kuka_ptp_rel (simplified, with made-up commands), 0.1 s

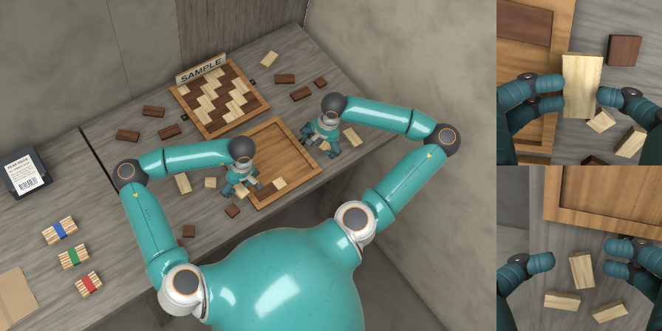R joints 119 102 -77 128 107 -88 27, 404 -306 74, 0 0 -100, 90 44 0, 44, tips 0 -31 130, 12 30 131, -12 30 131. L joints 119 37 -66 114 -83 97 -145, 373 -25 51, 0 1 -100, -36 93 1, 28, tips 0 24 130, 12 -21 131, -12 -21 131. Torso joints 344. Base. Camera -216 254 1423, 42 -22 -88, -37 -93 5

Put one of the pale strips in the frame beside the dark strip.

R: PTP_REL {A1 -0.27, A2 1.15, A3 0.38, A4 -2.30, A5 0.45, A6 -0.95, A7 -4.52}
R: GRIP(44.4)
L: PTP_REL {A1 0.37, A2 -2.25, A3 -0.49, A4 -3.16, A5 -0.58, A6 0.03, A7 -2.92}
L: GRIP(13.9)
